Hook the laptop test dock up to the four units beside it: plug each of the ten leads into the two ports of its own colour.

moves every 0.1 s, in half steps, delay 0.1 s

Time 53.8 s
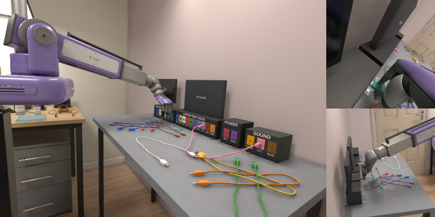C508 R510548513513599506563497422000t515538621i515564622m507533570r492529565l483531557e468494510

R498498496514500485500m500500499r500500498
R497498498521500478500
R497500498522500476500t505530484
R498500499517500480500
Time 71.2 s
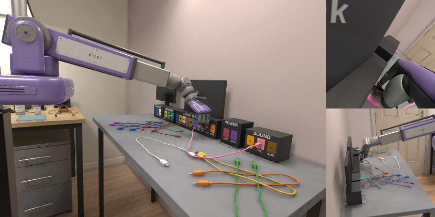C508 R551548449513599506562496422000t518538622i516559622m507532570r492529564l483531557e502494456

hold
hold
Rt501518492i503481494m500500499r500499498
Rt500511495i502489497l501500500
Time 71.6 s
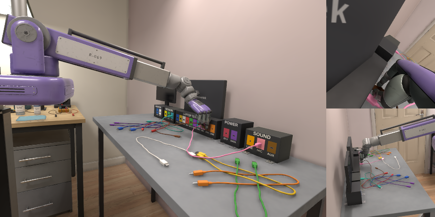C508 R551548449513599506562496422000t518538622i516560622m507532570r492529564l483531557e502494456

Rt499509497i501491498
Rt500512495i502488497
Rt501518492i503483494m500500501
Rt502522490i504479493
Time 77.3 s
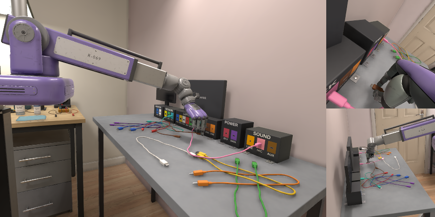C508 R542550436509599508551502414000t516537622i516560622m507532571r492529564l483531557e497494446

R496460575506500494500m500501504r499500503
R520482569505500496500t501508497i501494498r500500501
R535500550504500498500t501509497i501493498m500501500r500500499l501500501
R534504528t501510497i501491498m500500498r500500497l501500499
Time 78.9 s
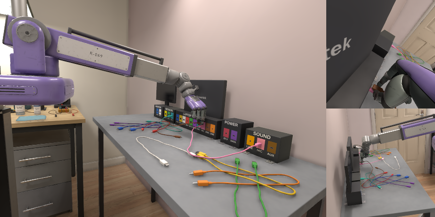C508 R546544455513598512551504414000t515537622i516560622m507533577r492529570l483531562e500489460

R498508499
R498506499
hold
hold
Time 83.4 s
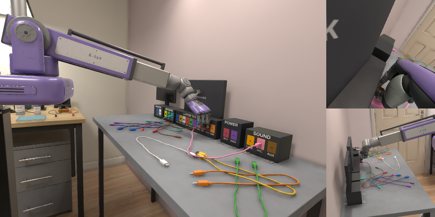C508 R552548450522597508552495415000t513540621i516561622m507532570r492529564l483531557e502495458

hold
hold
R502502501t509525487i505473489
R497502498t509521490i504476492
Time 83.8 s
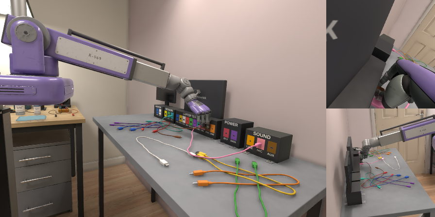C508 R552548450523597508551495414000t513540621i516561622m507532570r492529564l483531557e502496458

R493500496t509518491i504479493
R492500495t507516493i503481494
Rt505515493i501483494
R497500498t503514494
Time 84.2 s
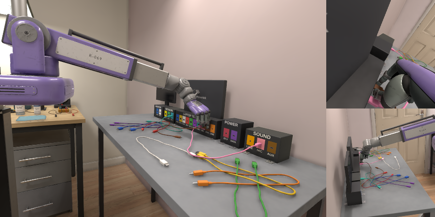C508 R551548449523597508552495415000t517539621i519561622m507532570r492529564l483531557e500496457

Rt503513494i500484495
Rt503513495i501485496
Rt503513495i501486496
Rt503512495
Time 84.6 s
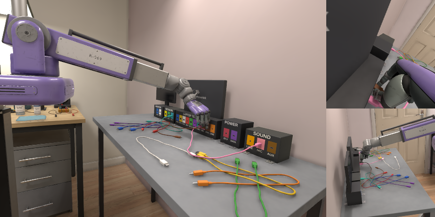C508 R551548450523597508552495415000t517539621i517561622m507532570r492529564l483531557e500496457

Rt501507498i500494499
R498498499t500501500i500501500r500499500l501500500
R500500500t500500499r501500500l501500500
R502500501t500500499i500501500r500501500l500500501
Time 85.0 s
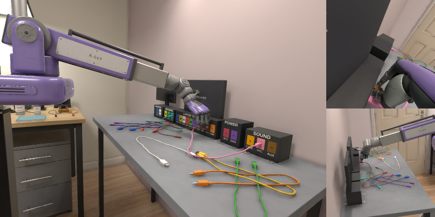C508 R551548449523597508552495415000t518538622i516562622m507532570r492529564l483531557e500496457

Rt500499500i500501500r500501500l500500501
R500498500t500498500r499500500l499500500
R497486498t501495500i500503500l500500499
R488468493i499503500
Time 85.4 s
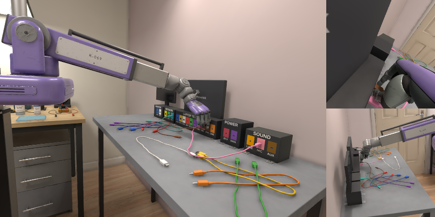C508 R551548450523597508552495415000t517538621i516564622m507532570r492529565l482531557e500496457

R471456486500496500500t500495500i499502500m500500501l501500501
R447458483500488500500t499497501i499500500m500500503r500501506l500500506
R437468491499478502500t497495501i499501500m499502511r499502513l500501513
R444482510499468502500t498496501m499502511
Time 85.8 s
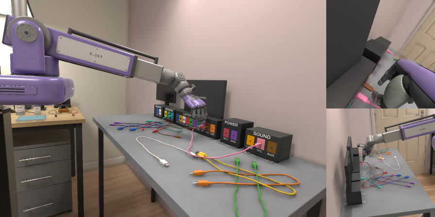C508 R544540448522597509557495418002t517532621i515566622m507532572r492529568l482531560e494489454

R458494526499462502500i500500501
R467498534502462501500i500499500m500501503
R471500536501462503500i500500501m500501503l500501502
R471500536501460503500m500501503
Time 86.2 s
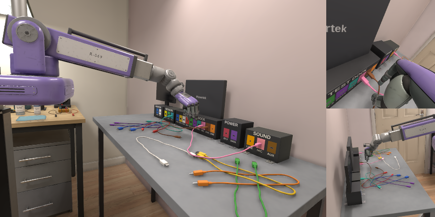C508 R536539453518597514576496435007t515529622i515566623m506534581r491531578l482532569e482487451

R472500537499460502500m500501503
R474500538500462500500m500501503
R476500539502462501500m500501503
R477500540501462503500
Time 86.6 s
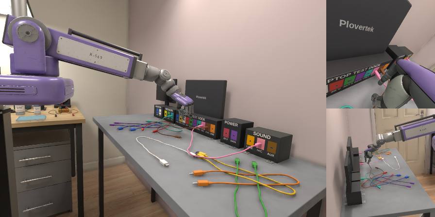C508 R530539461513598517590496458008t515528622i515567623m506535585r491531578l482532570e476487451

R478500538501460503500
R480500539500460500500
R478500538500462500500
R476500539501462503500
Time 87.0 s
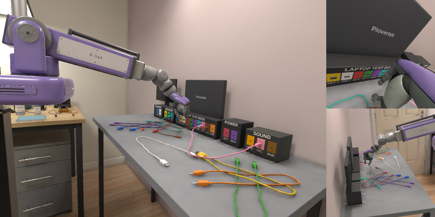C508 R526540470506598519599497484008t515528622i515567623m506536587r491531578l482532570e473487450

R474500538501462503500
R474500538499460502500
R471500539499460502500
R471500539499460502500
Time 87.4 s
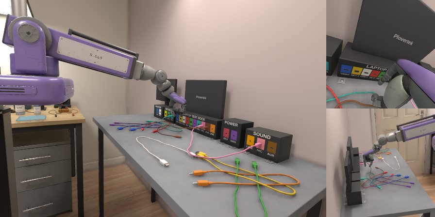C508 R520540478500598519599498511008t515528622i515567623m506536587r491531578l482532570e471487451

R469500538502462501500
R468500536502462501500
R468500536499462502500
R466502535499460502500
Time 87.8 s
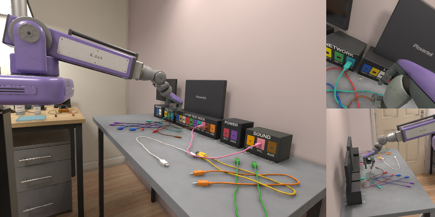C508 R514540486494598518593498537008t515528622i515567623m506536587r491531578l482532570e471487452

R466502535499460502500
R463504533499460502500
R462506535499460502500
R462508535499460502500
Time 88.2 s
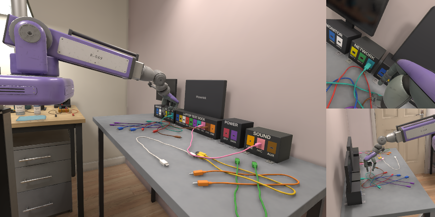C508 R507541494489598514579500561008t515528622i515567623m506536587r491531578l482532570e471487454

R464510534500462500500
R466510535500462500500
R466512535499462502500
R468512536499462502500
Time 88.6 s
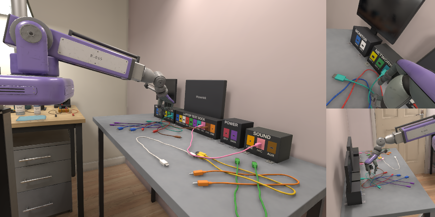C508 R499543501486599509559501580008t515528622i515567623m506536587r491531578l482532570e471489458

R468512536500462500500
R469512538498460499500
R471512536498462499500
R474510534500466500500
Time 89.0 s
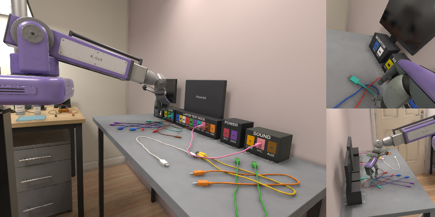C508 R493546509485599504535502594008t515528622i515567623m506536587r491531578l482532570e474491465

R479508527500474500500
R483506520500480500500
R489502510500486500500
hold
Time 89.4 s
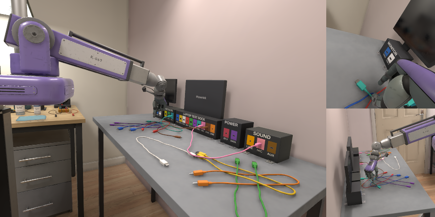C508 R489548514485599501518502598008t515528622i515567623m506536587r491531578l482532570e475493471

R498498499
hold
hold
R491506499500510500500
R482514503502520501500
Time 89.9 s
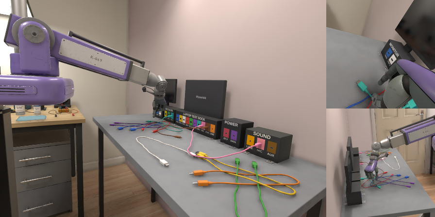C508 R489549515485599500517502599008t515528622i515567623m506536587r491531578l482532570e475493472

R474522505502528501500
R472526504500530500500
R475528503500524500500
R480530502500516500500
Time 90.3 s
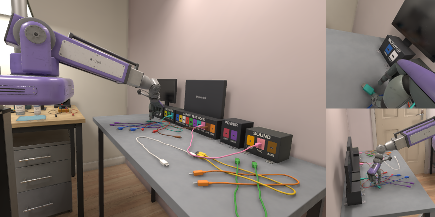C508 R484553516485599503535502594008t515528622i515567623m506536587r491531578l482532570e467496472

R490526501500510500500
R496518500
R497508498
hold
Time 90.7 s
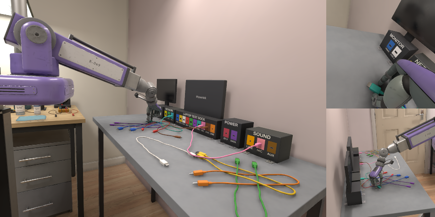C508 R482558516485599504541502591008t515529622i515567623m506536587r491531578l482532570e463500472

R498504499
Rt500502501i500496500
R500502500t501503500i501494499
hold
Rt500505500
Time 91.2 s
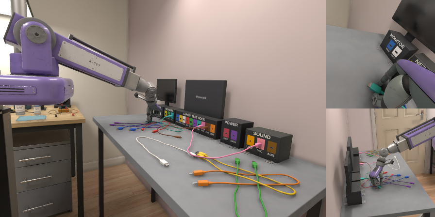C508 R481558516485599504541503591005t515530622i516563622m506536587r491531578l482532570e463500472

Rt500504500i499502500
Rt500504500
Rt500505500
Rt500505500i499502501
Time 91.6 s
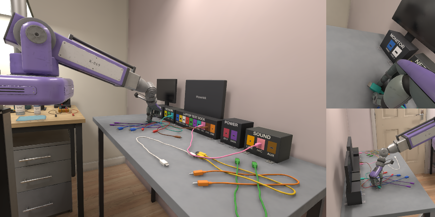C508 R481558516485599504541503591003t515532622i516563622m506536587r491531578l482532570e463500472

Rt500505500
Rt500505500i499506501
Rt500505500
Rt500505500i500504500
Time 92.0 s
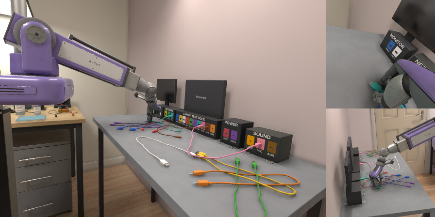C508 R481558516485599504541503591001t515536622i515567623m506536587r491531578l482532570e463500472

Rt500505500
Rt500505500
Rt500505499i500501500
Rt500505499i500502500
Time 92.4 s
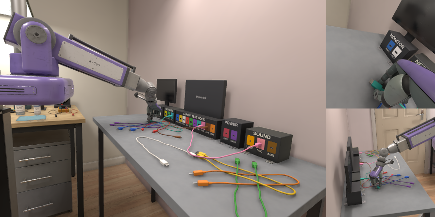C508 R481558516485599504541502591000t515539623i515570623m506536587r491531578l482532570e463500472

Rt500506497i500495500m500499499r500500499
Rt501513494i502487498m500498496r500499496l501499497
Rt502519491i503480496l502499496
Rm500498496r500499496
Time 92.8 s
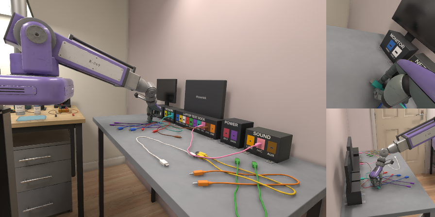C508 R481558516485599504541502591000t516541621i516568623m506536586r491531577l482532568e463500472

Rm500498496r500499496l502500496
Rm500498496r500499496l501499496
Rm500498496r500499496
Rm500498496r500499496l501499496
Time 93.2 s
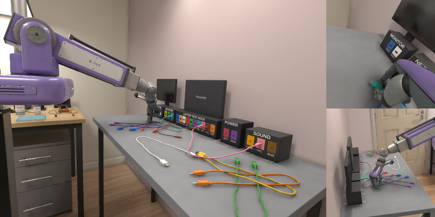C508 R481558516485599504541502591000t516541621i516567623m506535583r491530573l483531563e463500472

Rm501498496r500499496
R500500500
R500488500m501499496r500499496l500500498
R502472497
R509454489502508501500t501513495i500489498m500499496r500500496l500501498
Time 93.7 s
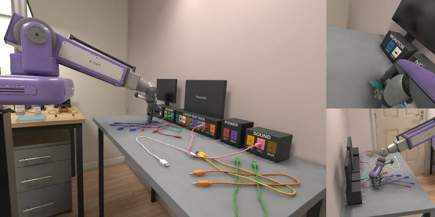C508 R482557517485599504541502591000t516541621i516567623m507535580r492528568l483530559e463500472

R518444483502518501500t501508497i500495499m500499496r500500496
R529444476500528500500m500499496
R540452471500534500500i501493499m500499496
R545462469502538501500i501492499m500499496r500501498
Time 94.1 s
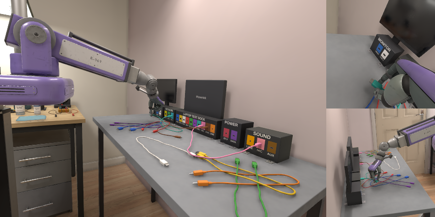C508 R486546513485599507553502585000t516542621i516569623m507534577r492528565l483531557e463492470

R545468469503540499500t501510496i501489498m500499496
R543476468501540498500t501512495i501487497m500499496r500501498
R543480465500538500500t502514494i502486497m500499496
R543486465500538500500t502516493i502484496
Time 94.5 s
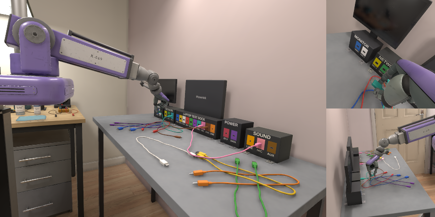C508 R495541507487599512574502567000t516542621i515568623m507533573r492529565l483531556e463487466

R541490464501538498500t502514494i502486497m500499498
R537494464499538497500t501512495i501488498
R534496460498538499500t501510496i501491498m500500499
R533498459500540500500t500508497i501492499
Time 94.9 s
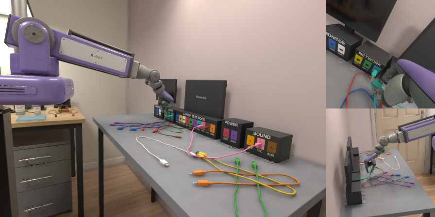C508 R503539500491598515589501545000t516542621i515568623m507532571r492529564l483531556e464485463

R531498458501540498500t500507498i501493499
R530498460501538498500t500509497i501491499
R530498460500540500500t500511496i501488498
R528500459500540500500t501513494i501486497
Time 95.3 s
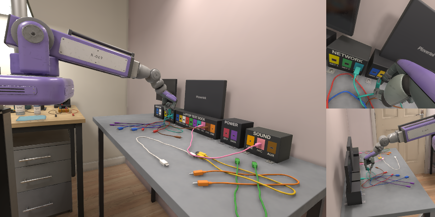C508 R510539492495598518598501519000t516542622i515569623m507533570r492529564l483531556e465485461

R528500456498540499500t502515493i502485497
R526500455498538499500t501513494i502488497
R523498455499538497500t501515493i502486497
R521498454501538498500t501513494i502488497
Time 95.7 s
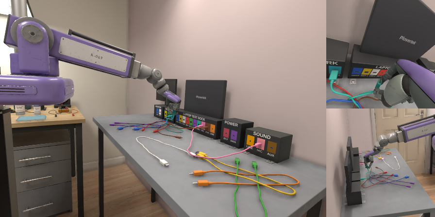C508 R515539484500598518600501492000t516542622i515568623m507533570r492529564l483531556e466485460

R521498452500540500500t500507497i501494499r500500498
R519498451500540500500
R516500451498540499500i501492499
R514502452498538499500t500510496i501490498
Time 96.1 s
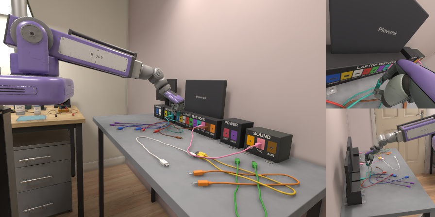C508 R520539475506598518594501465000t516542621i516569623m507533570r492529564l483531556e468485459

R516502451498538499500t500508497i500492499
R518506452498538499500t500507498i500493499
R519508455498540499500
R520512456500540500500
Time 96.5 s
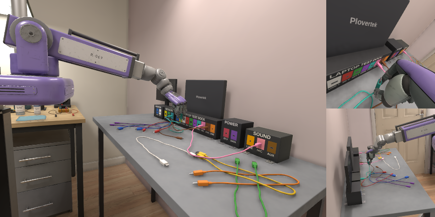C508 R523540465511598515581500441000t516541622i515568623m507533570r492529564l483531556e471486458

R524514458500538500500t501508497
R524518461498536499500
R523518467498530499500
R518516476498524499500
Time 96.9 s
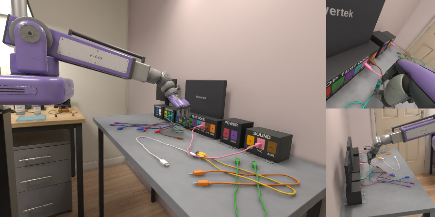C508 R528543457515598512563500422000t516541622i515568623m507533570r492529564l483531556e478489458

R514510481498518499500
R507506488
R501502494500504500500
hold
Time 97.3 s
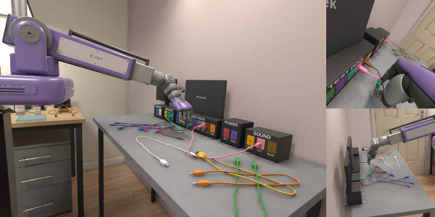C508 R531546454516598510555499416000t516541622i515568623m507533570r492529564l483531556e482491459

hold
hold
R496504500498500503500
R490512501497502508500
R487518501497502512500
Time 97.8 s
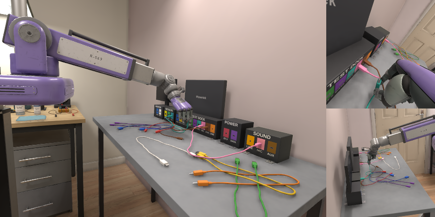C508 R530546454515599509554499416000t516541622i515568623m507533570r492529564l483531556e483492459

R486522500496504514500
R490524501495504511500
R495526504496502510500
R503526507500500504500
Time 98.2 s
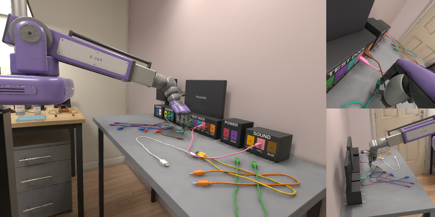C508 R527551454507600506552501414000t516541622i515568623m507533570r492529564l483531556e485494461

R509524508501500498500
R512520507504500493500t500506498
R512516507504500493500t500508497i502490498
R511512505506500494500t499507497i501491498
